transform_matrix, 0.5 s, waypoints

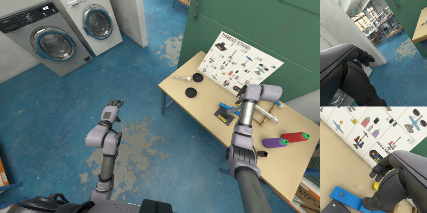R 619 -449 110, -11 8 -99, 90 -42 -14, 46, tips 15 16 125, 23 77 126, 5 77 125, -11 40 66, -27 38 59. L 409 291 119, 43 6 -90, -90 -4 -43, 96, tips 15 12 123, 26 -105 124, 5 -106 125, -16 -106 122, -40 -102 103. Base. Head 9 67. Camera 218 9 739, 39 6 -92, 16 -99 0
right matrix: 0.423 0.899 -0.115 0.619 0.906 -0.416 0.076 -0.449 0.021 -0.136 -0.991 0.110; gripper: 0.046; thumb: 0.015 0.016 0.125; index: 0.023 0.077 0.126; middle: 0.005 0.077 0.125; ring: -0.011 0.040 0.066; little: -0.027 0.038 0.059
left matrix: 0.063 -0.903 0.426 0.409 -0.997 -0.041 0.060 0.291 -0.036 -0.428 -0.903 0.119; gripper: 0.096; thumb: 0.015 0.012 0.123; index: 0.026 -0.105 0.124; middle: 0.005 -0.106 0.125; ring: -0.016 -0.106 0.122; little: -0.040 -0.102 0.103
base: 0.000 0.000 0.000
head: 0.160 1.163

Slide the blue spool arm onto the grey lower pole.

right matrix: 0.403 0.915 0.022 0.602 0.853 -0.385 0.352 -0.472 0.331 -0.123 -0.936 0.093; gripper: 0.050; thumb: 0.015 0.014 0.125; index: 0.023 0.079 0.126; middle: 0.005 0.078 0.125
left matrix: 0.063 -0.903 0.426 0.408 -0.997 -0.041 0.061 0.291 -0.038 -0.428 -0.903 0.119
